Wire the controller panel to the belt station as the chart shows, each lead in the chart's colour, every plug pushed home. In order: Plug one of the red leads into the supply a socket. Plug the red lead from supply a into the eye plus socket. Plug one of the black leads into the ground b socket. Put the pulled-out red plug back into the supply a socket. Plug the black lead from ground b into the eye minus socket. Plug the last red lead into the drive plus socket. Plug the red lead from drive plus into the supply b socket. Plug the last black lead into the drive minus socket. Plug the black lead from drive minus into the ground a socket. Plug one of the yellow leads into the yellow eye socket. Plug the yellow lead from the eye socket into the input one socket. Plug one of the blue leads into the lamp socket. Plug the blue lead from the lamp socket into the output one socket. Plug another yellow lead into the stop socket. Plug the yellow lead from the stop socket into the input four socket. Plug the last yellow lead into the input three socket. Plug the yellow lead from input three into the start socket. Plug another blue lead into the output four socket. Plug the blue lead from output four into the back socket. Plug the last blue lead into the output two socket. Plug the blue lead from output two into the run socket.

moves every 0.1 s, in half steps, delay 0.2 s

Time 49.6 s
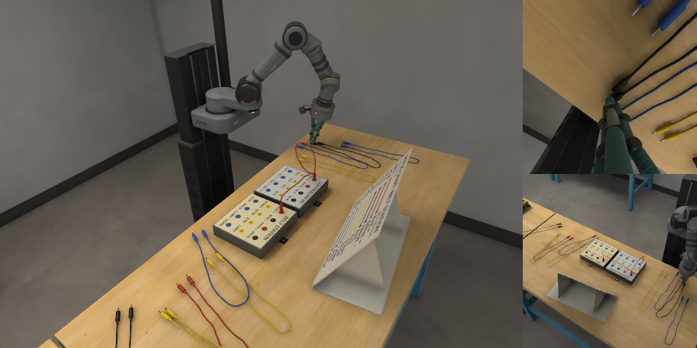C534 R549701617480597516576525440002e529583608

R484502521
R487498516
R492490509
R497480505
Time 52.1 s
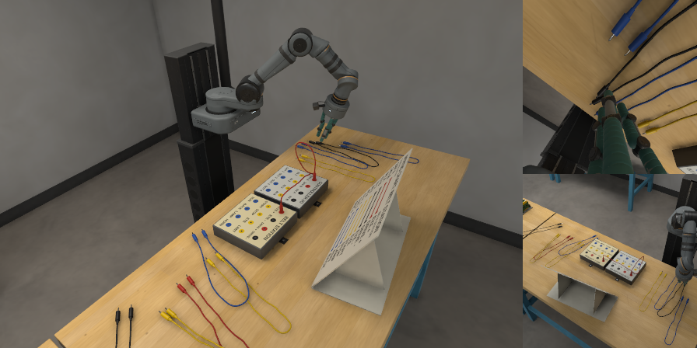C534 R557694612474594521573533440021e531585604

R474522521494506494500
R488524511
R494522506500500500500
R495518504
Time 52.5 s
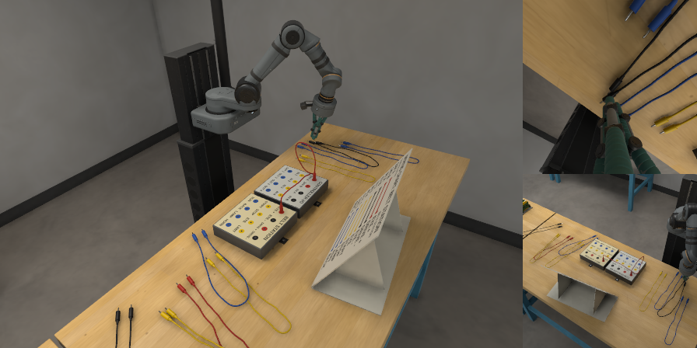C534 R550698617481597517572525435002e527582607

R496512502
R499510502
hold
hold
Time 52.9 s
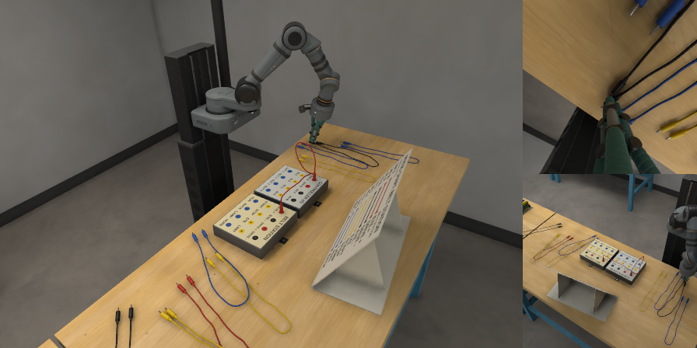C534 R549701618481597517572526436002e528583607

hold
R496504507
R491504511
R483504515
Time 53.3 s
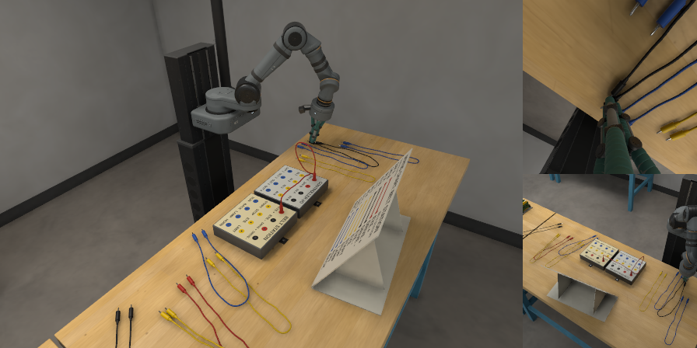C534 R549701618481597517572525436002e528583607

R478504519
R481500519
R484494513
R494482506
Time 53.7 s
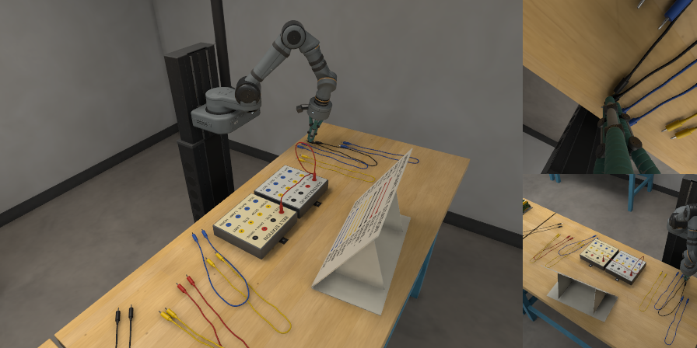C534 R547701621482597517572525435002e527581609

R500472500
R504468498
R505470496
R504482498
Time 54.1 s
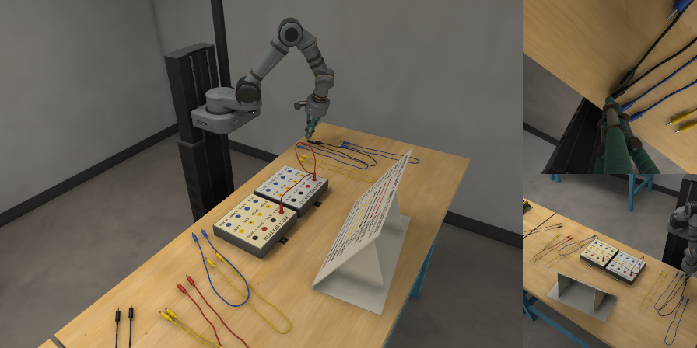C534 R545697622481597517572525436002e523578610

hold
hold
hold
R511500490503500499522
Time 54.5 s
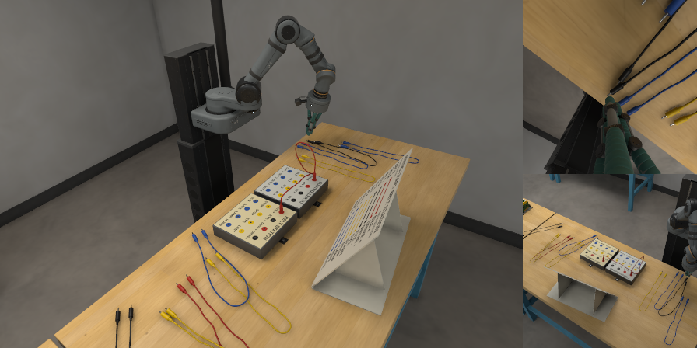C534 R546694622481597517572526436002e522577610

R524498478506500502500
R540498461508500505500
R551500455509500508500
R545502460506500509500
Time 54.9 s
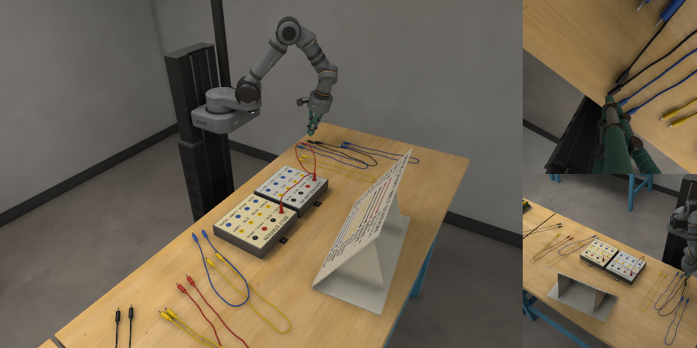C534 R548693620480596519572527436008e524579608

R530502472500500507500
R514500485498500503500
hold
hold
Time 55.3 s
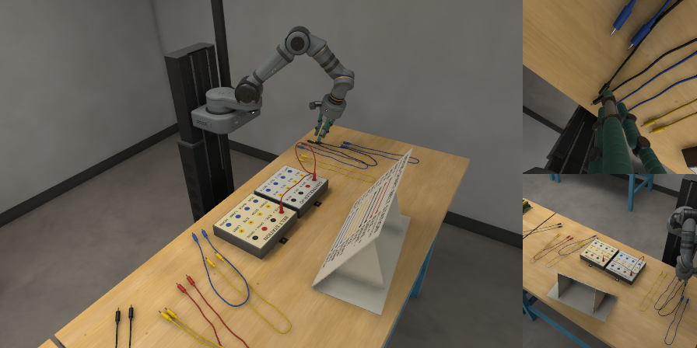C534 R557694611474594524570535438024e532586602

hold
R495506508503500502500
R485512516506500506500
R475516524509502508500
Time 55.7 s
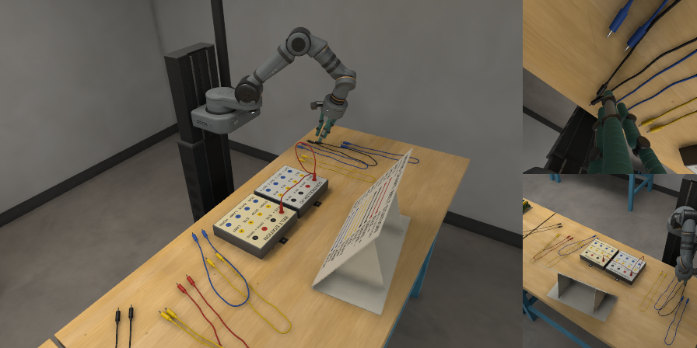C534 R558693611474594523570535437024e532587601

R471520529511502509500
R470522528508500510500
R474522526508500510500
R482522517
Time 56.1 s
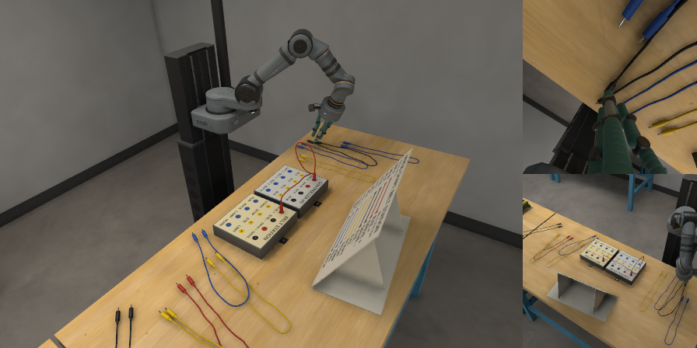C534 R553697615469591529567542439024e534589601

R490520508
R493520500
R496520495
hold
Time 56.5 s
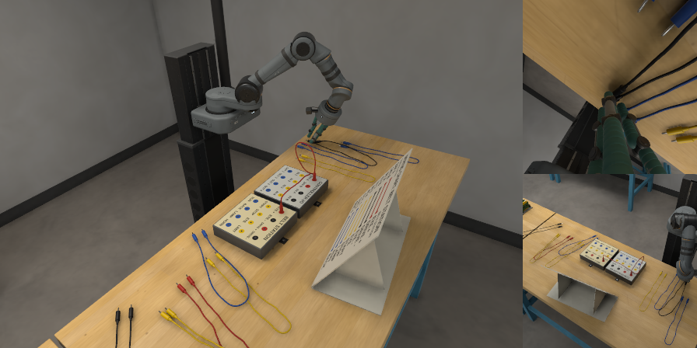C534 R549701620466588532566547441024e537591602

hold
R501506498500500500476
hold
hold
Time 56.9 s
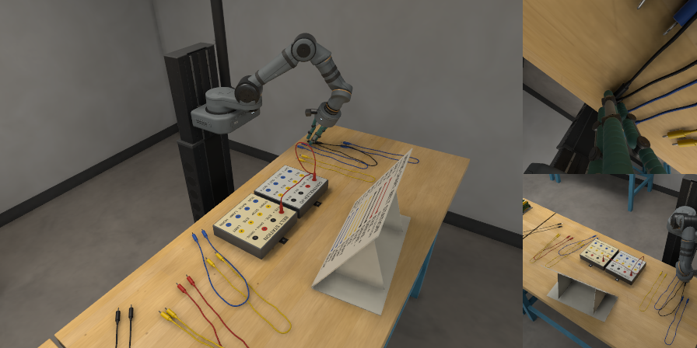C534 R549702619465588532566547441024e537592601

hold
hold
hold
hold
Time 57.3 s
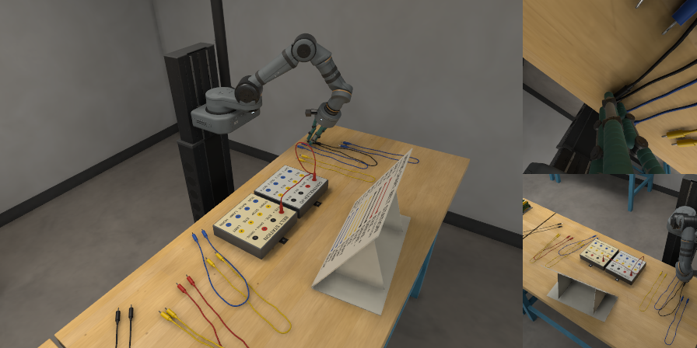C534 R549703619465588532565548441018e538593601

hold
hold
hold
hold
hold
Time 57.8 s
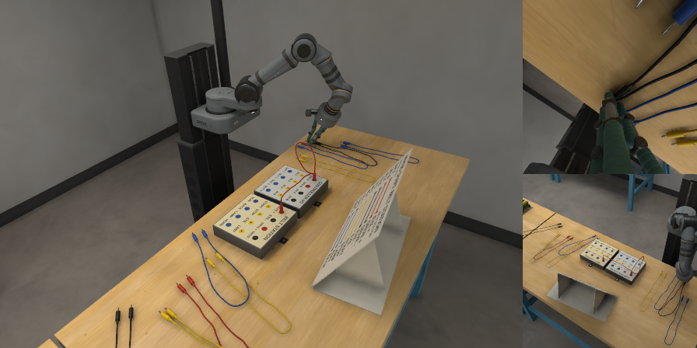C534 R549703619465588532565548441017e538593601

hold
hold
hold
hold
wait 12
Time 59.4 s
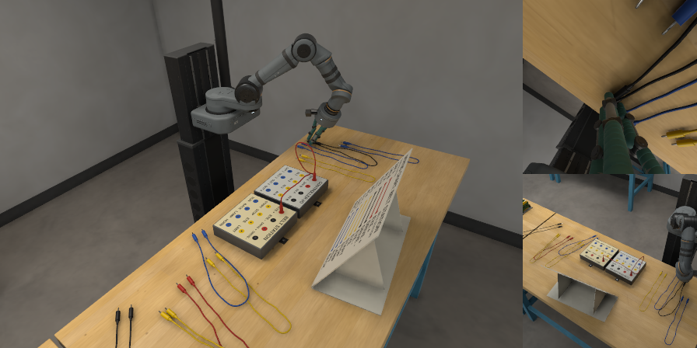C534 R549703619465588532565548441017e538593601

hold
hold
hold
hold
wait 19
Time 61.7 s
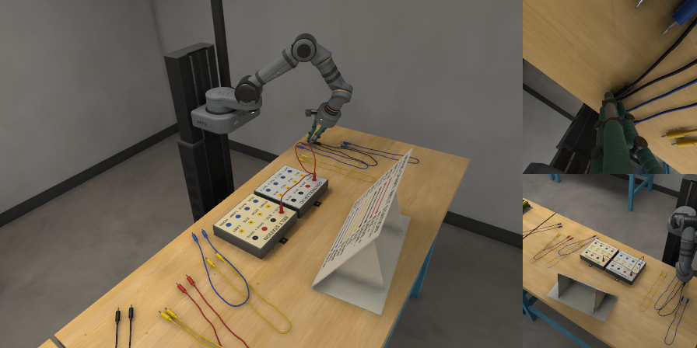C534 R549703619465588532565548441017e538593601

hold
R503504502500500500510
R503504502500500500507
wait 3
R502500501
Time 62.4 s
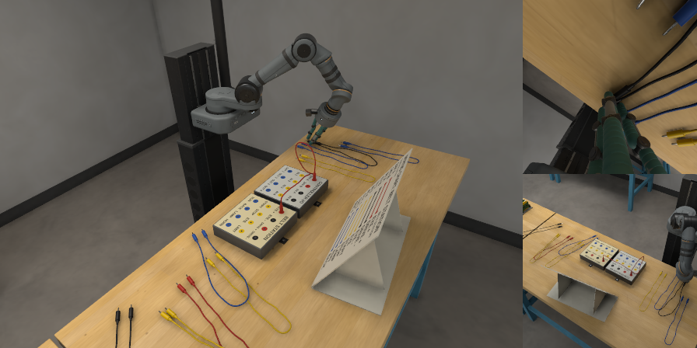C534 R549703619464588532565548441024e538593602

R502496501
R502484501
R500474500
R500476500
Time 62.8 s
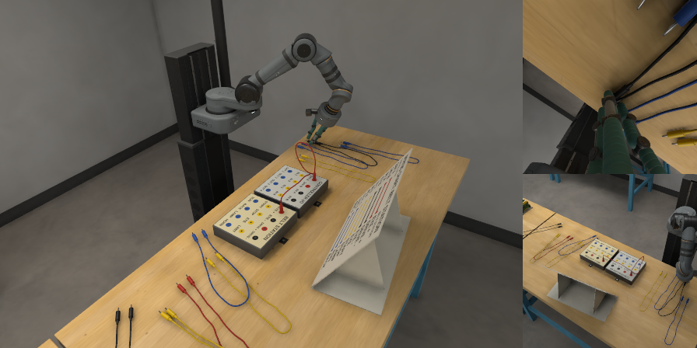C534 R549702619464588532565548441024e537592602

R500482500
R500490500
hold
hold
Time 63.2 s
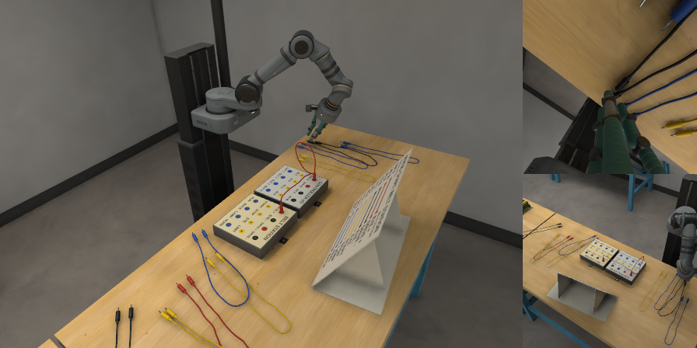C534 R549697619465588532565547441024e535589602

hold
R510494492501500496500
R520488480499500490500
R533486467494502487500
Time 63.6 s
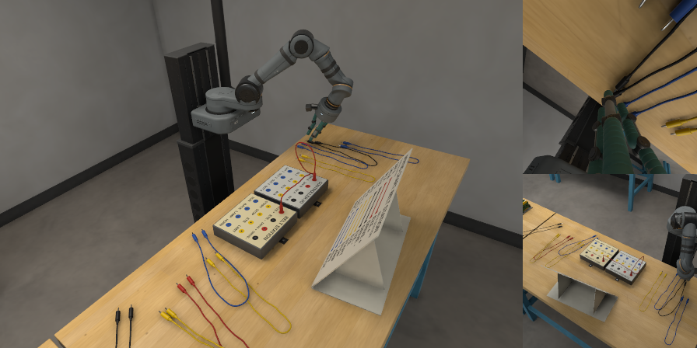C534 R550696619466588532566547441024e534589602

R543486459490502486500
R541490467488500492500
R529498478488500497500
R514502490
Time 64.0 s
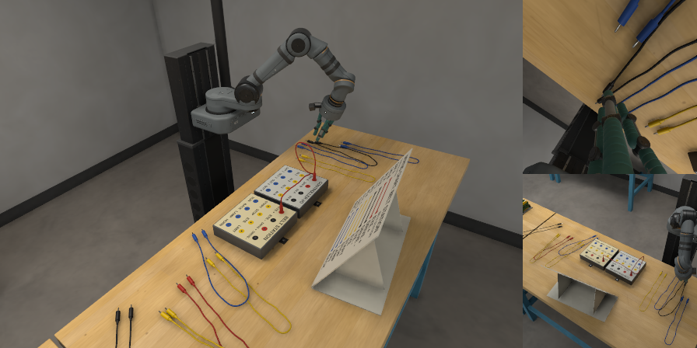C534 R557694612474592528569538439024e532587600

R504500498
hold
hold
R494504506502500501500
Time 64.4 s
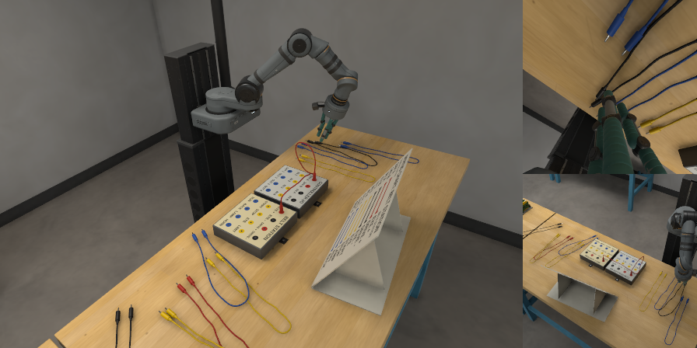C534 R559693610474594524569535437024e533588601

R483508511502498504500
R475512517506498506500
R469516523507498507500
R466516523508498510500
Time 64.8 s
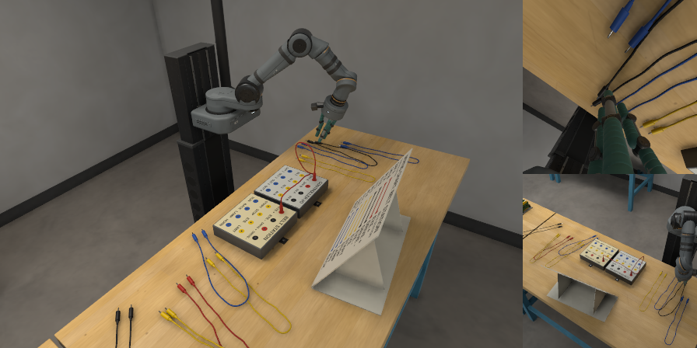C534 R557695611472593525569537438024e534588601

R466516523508498510500
R471518522507500507500
R477518516504500505500
R485518509
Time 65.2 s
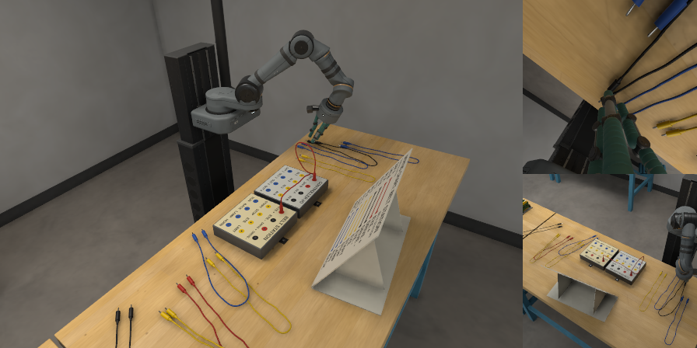C534 R549699617466589531567546442024e535590601

R492520505502500501500
R494522501
R501514498
hold
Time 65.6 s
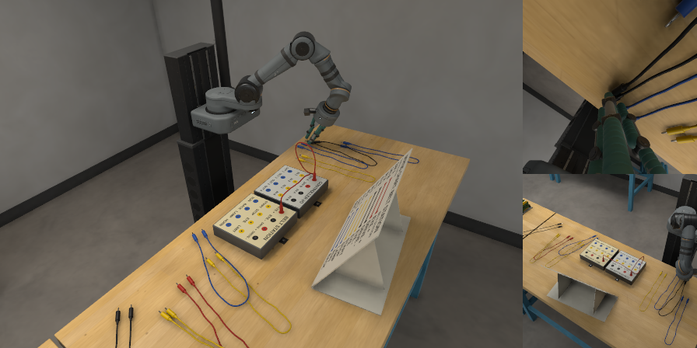C534 R547702619465588532567548442023e537591601

hold
R501508498499500502475
hold
hold
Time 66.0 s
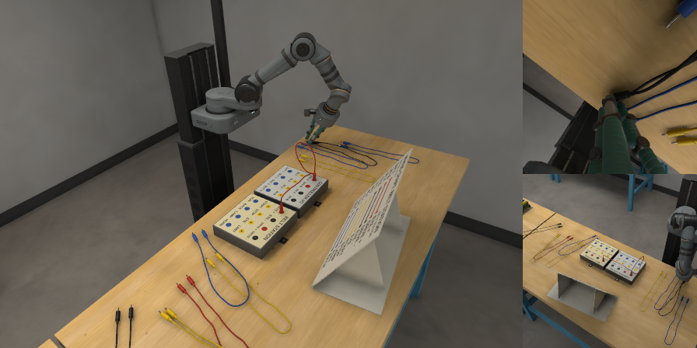C534 R547702619464588532566548443023e537592601

R501508498
hold
hold
hold
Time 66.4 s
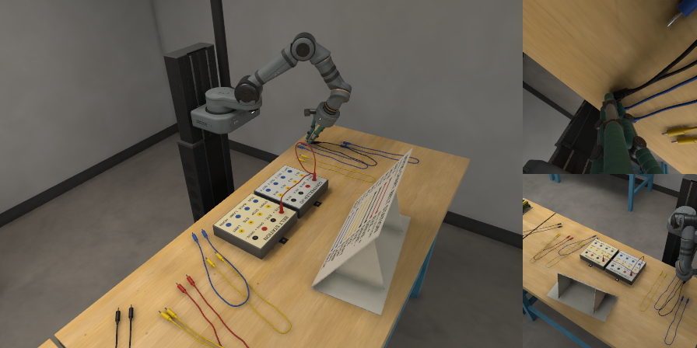C534 R547702619464588532566548443013e537592601

hold
hold
hold
hold
hold
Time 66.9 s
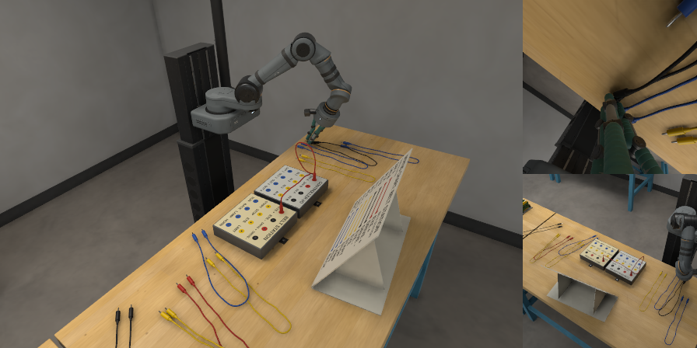C534 R547702619464588532566548443012e537592601

hold
hold
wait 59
R499500502
R493490507
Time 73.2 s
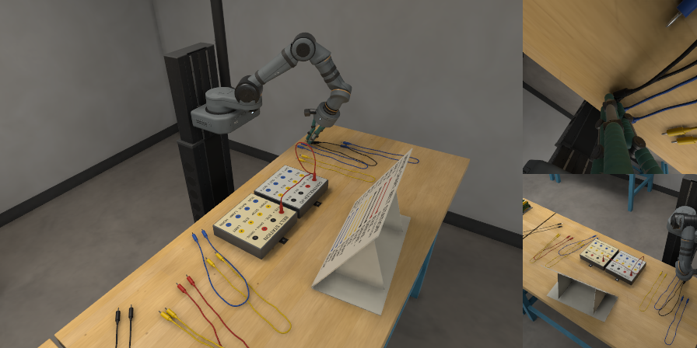C534 R547702619464588532566548443012e537592601

R486496517
R483500522
R487506513
R495512504
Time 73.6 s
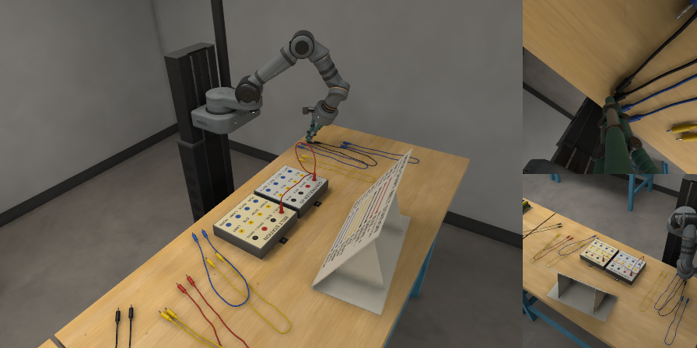C534 R544701622464588531566548442002e535589603

R498512503
R499510504
hold
hold
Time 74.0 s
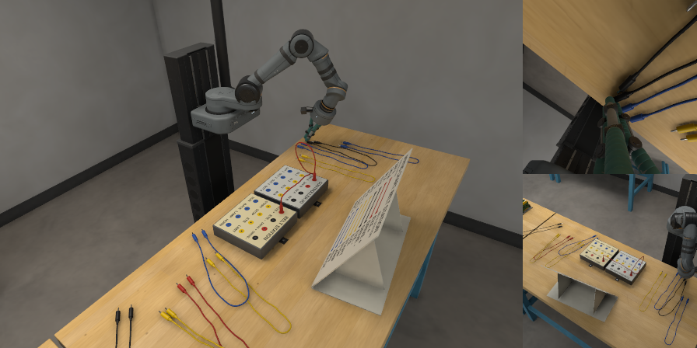C534 R544701622464588531566548442002e535589604

R499510504502500501522
hold
hold
hold
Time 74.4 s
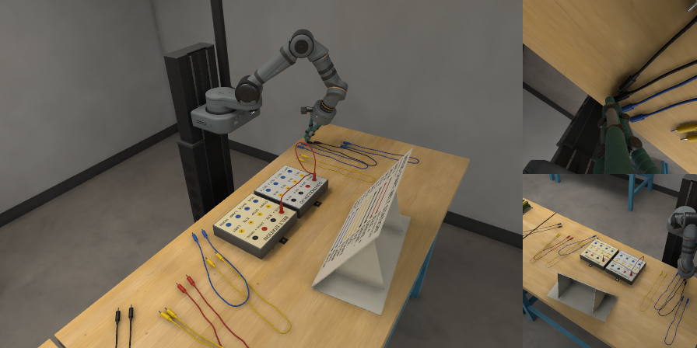C534 R544701622464588531566548442004e535589604

hold
hold
R502502501
R505494496
